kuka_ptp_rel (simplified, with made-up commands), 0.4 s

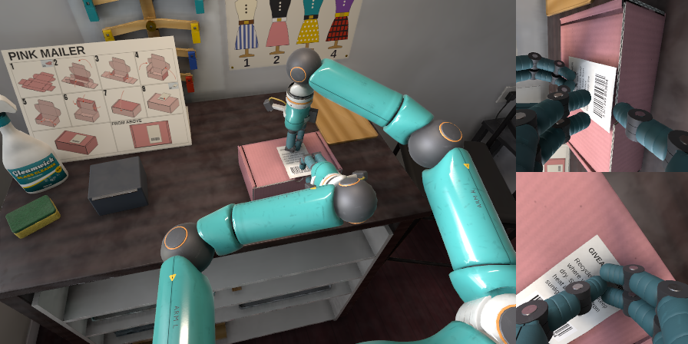R joints 124 52 -70 65 97 -104 84, 622 -164 86, 1 -1 -100, 75 -66 1, 0, tips 0 -4 142, 12 6 143, -12 6 144. L joints 114 16 -56 103 33 -109 83, 513 -151 104, 77 -16 -61, -61 6 -79, 20, tips 0 19 146, 12 -18 147, -12 -18 147. Torso joints 367. Base. Camera 113 152 662, 61 -26 -75, -38 -92 1

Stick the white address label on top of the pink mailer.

R: SET_thumb({thumb_x 0.0, thumb_y -1.1, thumb_z 0.2})
R: SET_index({index_x 0.0, index_y 1.1, index_z 0.1})
L: PTP_REL {A1 -0.09, A2 -0.09, A3 -0.12, A4 -0.24, A5 -0.16, A6 0.22, A7 -0.05}
L: GRIP(19.8)
